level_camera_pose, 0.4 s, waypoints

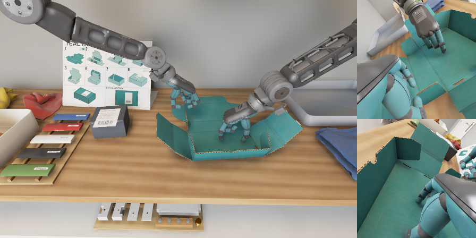R 183 454 554, 0 100 -1, -99 0 11, 40, tips 14 8 125, 15 82 125, 6 44 75, -10 40 66. L 18 396 661, 0 100 -1, -100 0 -7, 11, tips 17 -28 105, 18 -65 106, 6 -43 73, -10 -40 65. Base. Camera 471, -1 55 83, 100 1 0
R546614389500600499401500511040t500500500i500500500m500500500r500500500 L504599415500600499400500493011t500500500i500500500m500500500r500500500 B500500500

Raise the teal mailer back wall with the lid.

R547617389502600499401502511047t501497500i500508500 L505606415500600499400500493014t500501501i499497501m500500501r501500501
